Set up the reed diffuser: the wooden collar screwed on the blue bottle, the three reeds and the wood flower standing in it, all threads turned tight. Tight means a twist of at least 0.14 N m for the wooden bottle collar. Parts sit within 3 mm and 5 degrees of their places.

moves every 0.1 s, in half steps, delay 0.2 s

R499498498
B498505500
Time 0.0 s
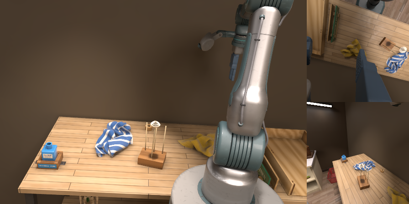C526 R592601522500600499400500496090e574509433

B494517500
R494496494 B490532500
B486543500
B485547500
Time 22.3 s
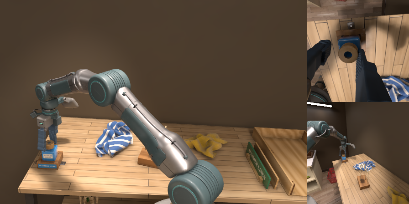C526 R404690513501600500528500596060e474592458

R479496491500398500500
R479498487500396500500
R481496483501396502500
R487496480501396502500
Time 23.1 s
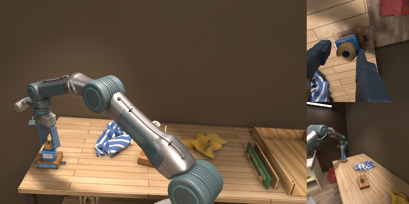C526 R396689510500600500408500540060e470597457

R509496475500396500500
R511496475500396500500
R517496477500396500500
R522496481502396499500
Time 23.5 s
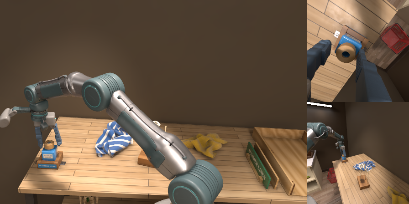C526 R396689505500600500407500463060e470593454

R524498486502396499500
R526496490500396500500
R528498493499398498500
R527496499500398500500
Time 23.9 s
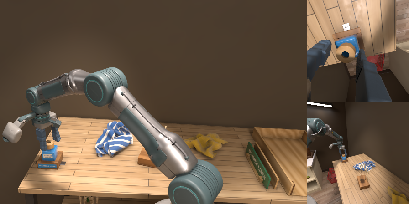C526 R399689501500600501461501408060e473588452

R525498504502396499500
R525496509502396499500
R523496512501396497500
R520496516501396497500
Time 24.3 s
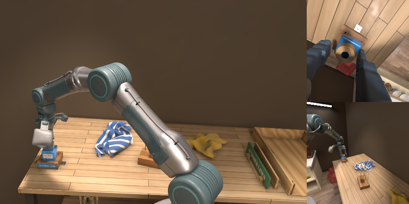C526 R405689501499600500537500407060e476584452

R515498519502396499500
R510498522502396499500
R505496522502396499500
R501496522502396499500
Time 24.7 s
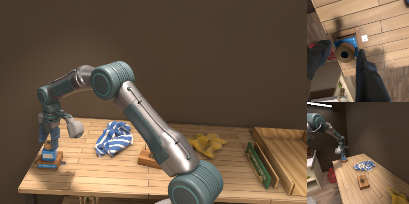C526 R409689505500600500592500461060e477583454

R498496522501396502500
R494498517501404502492
R490498508503440501500
R490496494502478499460
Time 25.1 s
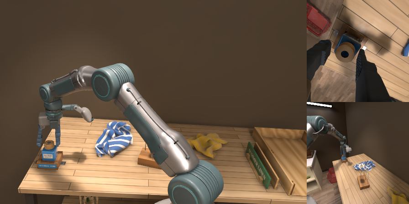C526 R409689510500600499593500538060e477586457

R494496490502498499460
R500498496500502500460
hold
hold
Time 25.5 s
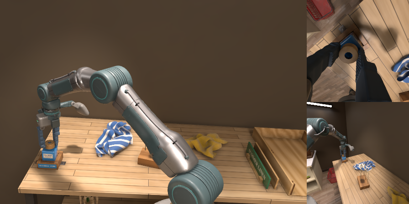C526 R406689511501600500579500562041e476588457

R503496498501500502500
hold
hold
hold
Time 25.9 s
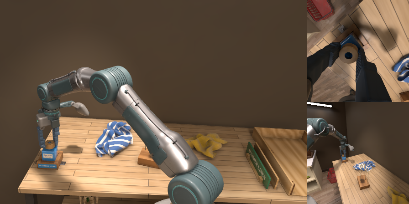C526 R406689511500600500579500561040e476588457

R504498495500522500500
R506498490500548500500
R507498484500574500500
R507498480498592501500
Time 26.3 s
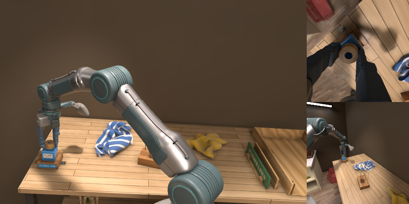C526 R406689511500600500583500556040e476588457

R504498479498602501500
R502498478498604501500
R497498479498602501500
R494498481498602501500
